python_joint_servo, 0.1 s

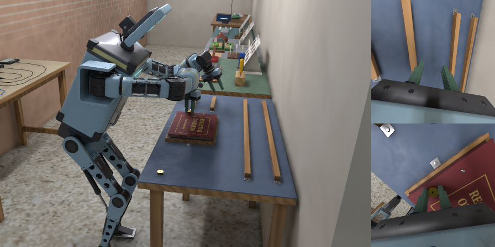R joints 113 -11 -91 79 85 -90 -158, 422 142 57, 1 -1 -100, 92 -38 2, 25. L joints 74 50 -30 110 49 -103 -70, 563 360 129, 45 10 -89, 88 -24 42, 44. Torso joints 406. Base. Camera 639 -1756 778, -11 92 -39, 99 14 4
right.servo_j([1.965, -0.183, -1.591, 1.372, 1.489, -1.563, -2.763])
right.gripper.move(0.025)
left.servo_j([1.295, 0.865, -0.517, 1.927, 0.853, -1.793, -1.218])
left.gripper.move(0.044)
torso.move(0.406)
base.move(0.000, 0.000, 0.000)

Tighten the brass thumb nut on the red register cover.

right.servo_j([1.952, -0.181, -1.577, 1.376, 1.470, -1.575, -2.291])
right.gripper.move(0.000)
